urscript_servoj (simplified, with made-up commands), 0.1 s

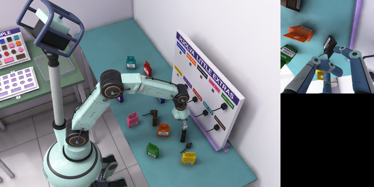R joints 16 19 89 1 57 19, 502 -152 963, 8 -6 -99, 81 -58 10, 40, tips 0 28 102, 25 14 147, -25 14 147. Torso joints 185. Base. Camera -35 -839 2231, 26 59 -76, 91 -42 -2
servoj([0.2817, 0.3236, 1.5489, 0.0240, 0.9944, 0.3363])
rq_move(183)
set_thumb([0.000, 0.028, 0.102])
set_index([0.025, 0.014, 0.147])
set_middle([-0.025, 0.014, 0.147])
set_torso([0.185])
set_base([0.000, 0.000, 0.0000])

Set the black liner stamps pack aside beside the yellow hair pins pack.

rq_move(166)
set_thumb([0.000, 0.024, 0.115])
set_index([0.035, 0.020, 0.147])
set_middle([-0.036, 0.021, 0.147])
set_base([0.000, 0.000, 0.0001])
